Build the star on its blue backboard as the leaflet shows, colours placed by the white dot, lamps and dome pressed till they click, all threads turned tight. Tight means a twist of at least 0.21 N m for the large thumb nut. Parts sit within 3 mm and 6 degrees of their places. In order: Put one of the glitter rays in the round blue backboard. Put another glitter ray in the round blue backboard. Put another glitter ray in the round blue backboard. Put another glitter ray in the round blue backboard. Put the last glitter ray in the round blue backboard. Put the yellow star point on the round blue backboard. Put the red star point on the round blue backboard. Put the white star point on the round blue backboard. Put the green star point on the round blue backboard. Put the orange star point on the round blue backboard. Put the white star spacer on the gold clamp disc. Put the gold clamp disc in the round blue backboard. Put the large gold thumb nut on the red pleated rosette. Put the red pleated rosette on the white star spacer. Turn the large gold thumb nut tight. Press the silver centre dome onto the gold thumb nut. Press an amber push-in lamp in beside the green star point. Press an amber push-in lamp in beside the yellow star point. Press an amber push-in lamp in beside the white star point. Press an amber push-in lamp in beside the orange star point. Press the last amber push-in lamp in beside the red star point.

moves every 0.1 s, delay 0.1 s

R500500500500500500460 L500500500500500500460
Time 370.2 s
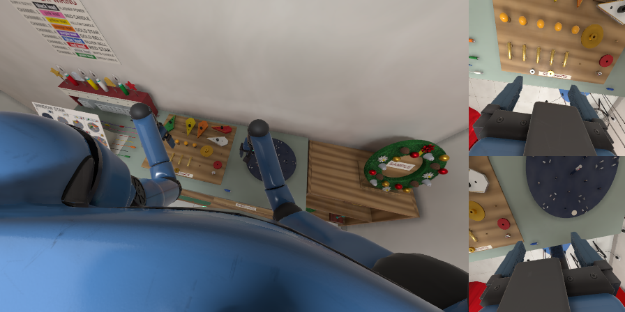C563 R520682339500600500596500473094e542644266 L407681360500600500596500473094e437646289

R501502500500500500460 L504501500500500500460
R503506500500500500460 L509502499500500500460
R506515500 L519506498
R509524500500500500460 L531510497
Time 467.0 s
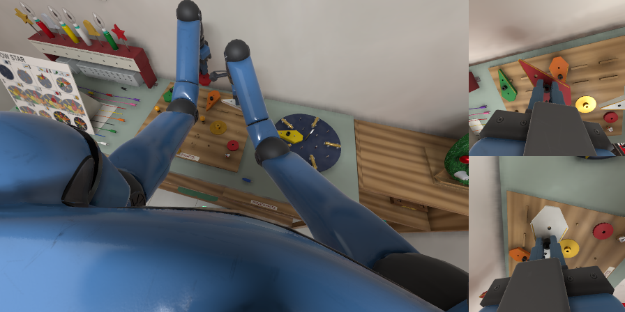C563 R503633383504598517513516402016e525606305 L463623421502598521577512437017e456603340

R515490490510494503500 L521487477517502497500
R519487487514493504500 L527487470517504497500
R524486483515492503500 L531488465515504496500
R529486479515491501500 L533489462513504496500
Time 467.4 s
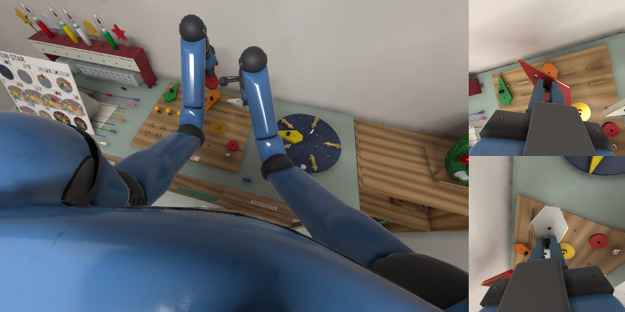C563 R511628378497594534521534408016e531618298 L473618410507589546575525439017e459620328

R534487476515490499500 L534491461511505495500
R537487474514490496500 L534492461509505495500
R539488472513490494500 L534493460507505495500
R541489470512490492500 L534494460506506494500
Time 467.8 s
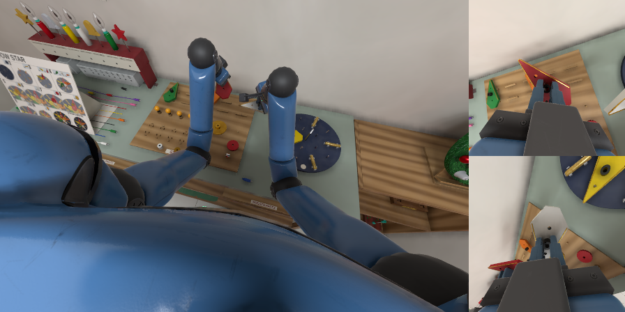C563 R526621367493584554535553423016e540632286 L488614393517579559573530439017e464632315

R542490470511490490500 L535495459505506493500
R542491470510491489500 L535496459503506493500
R539497472507493489500 L532497462502506494500
R533506476502494489500 L529499466501505495500
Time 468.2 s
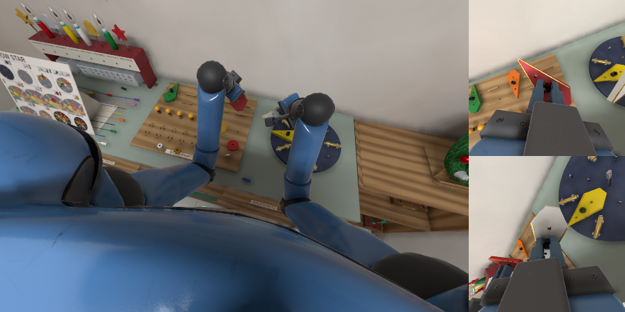C563 R544617354495575566554558438016e549640274 L502612374530572562570528435017e468638303

R522520483496496492500 L524505471499504496500
R512530490492498495500 L519512476497504498500
R505527495492499498500 L513523483494503501500
R501519498494500499500 L507530489491502503500
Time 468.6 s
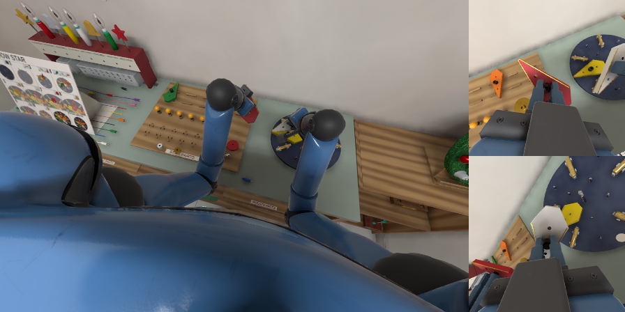C563 R552627347500579561563548438016e553645265 L512615362536572559567523430017e470642295

R500509500497500500500 L503527494492501504500
L500518498495500503500
L499509499
hold
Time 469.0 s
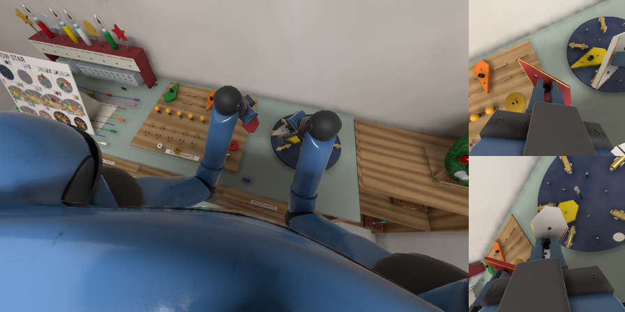C563 R552630346499582558563545437016e553645264 L513626360533580551566519427017e469644291

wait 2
R500500500
hold
R500499499 L500498500
R500495499e500496500 L500495500e501495501
R500489500e500490500 L500490500e500490500
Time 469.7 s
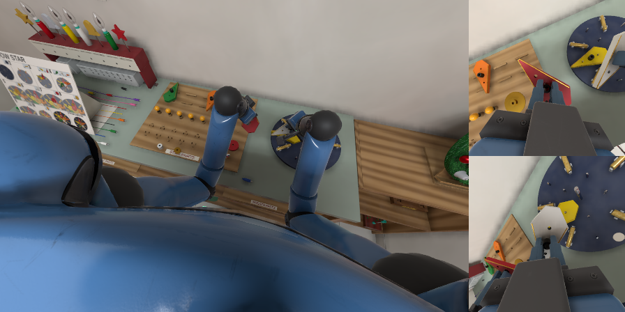C563 R553630346499582558563545437016e553645264 L513626360533580551566519427017e468644291

R500485500e500484500 L500485500e500484500
R500481500e500481500 L500480499e500481500
R500476500e500479502 L500476499e501478502
R500474500e500478504 L500474500e502477504
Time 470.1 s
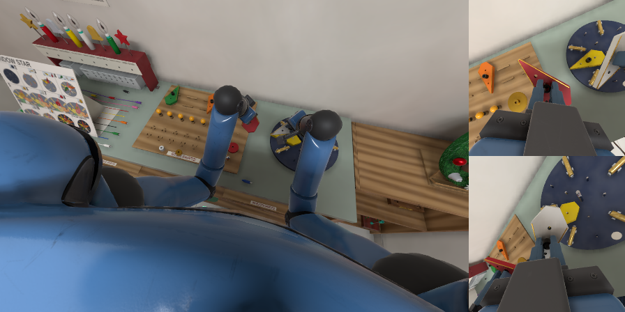C563 R553630347499582558563545437016e553645264 L513625360533579551566519427017e469644291

R500476499e500478503 L500476500e502478503
R500479499e500480501 L500479500e500479501
R500481500e500480499 L500481500e499481499
R500481500e500480499 L500481499e499480499
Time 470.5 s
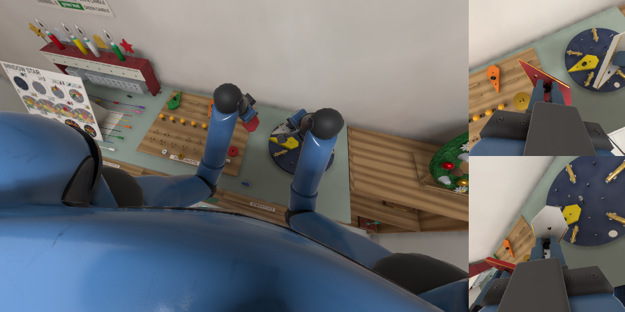C563 R553628346499582558563545437016e553644265 L513624360533580551566519427017e469642292

R500479500e500480500 L500479499e500480500
R500480500e500480499 L500480500e500480500
R500480500e500480499 L500480500e500480500
R500479499e500480500 L500479500e500480501
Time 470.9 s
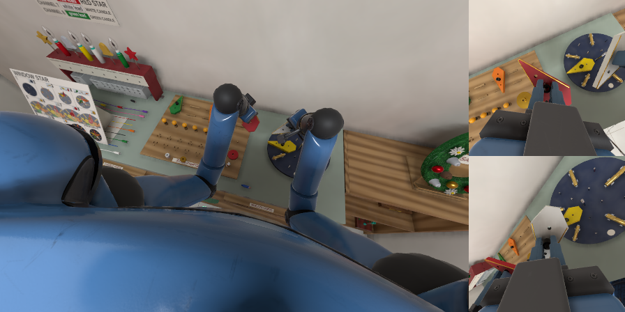C563 R553628347499582558563545437016e553644265 L513624360533580551566519427017e469642292

R500480499e500480500 L500480500e500480500
R500480500e500480500 L500480500e500480500
R500479500e500480500 L500479499e500480500
R500479500e500480500 L500479499e500480500
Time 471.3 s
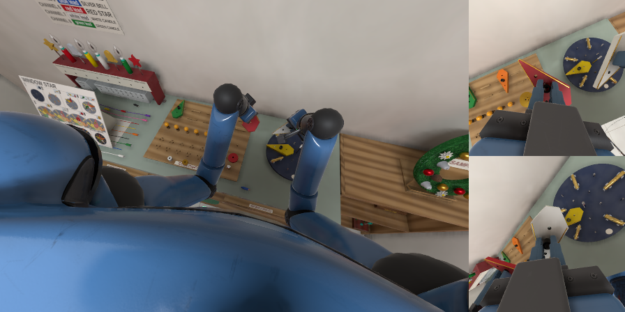C563 R553628346499582558563545437016e553645265 L513624360533580551566519427017e469643292

R500481500e500480499 L500481500e499480500
R500480500e500480499 L500480500e499480500
R500479499e500480500 L499479500e500479500
R500479499e500480500 L500479500e500480500
